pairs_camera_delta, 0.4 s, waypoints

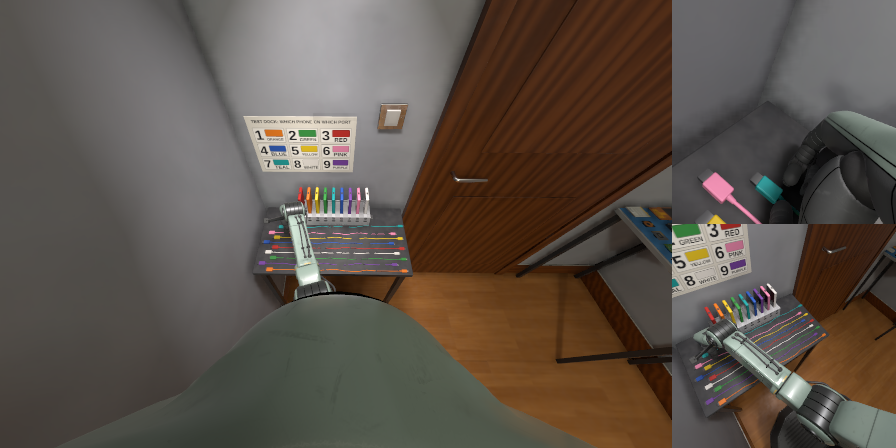R -235 13 1047, -17 65 74, -20 -76 62, 8, tips 22 37 128, 24 77 130, 8 52 90, -13 48 79. Base. Camera 1644, 0 -58 -82

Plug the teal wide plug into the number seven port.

position x=+0 y=+3 z=+2 rotation rx=+0.1 ry=+0.0 rz=+0.1 grip=-4 thumb thumb_x=+0 thumb_y=+4 thumb_z=+0 index index_x=+0 index_y=-4 index_z=+0 middle middle_x=+0 middle_y=+0 middle_z=+0 ring ring_x=+0 ring_y=+0 ring_z=+0 | base forward=+0 left=+0 turn_left=+0.0
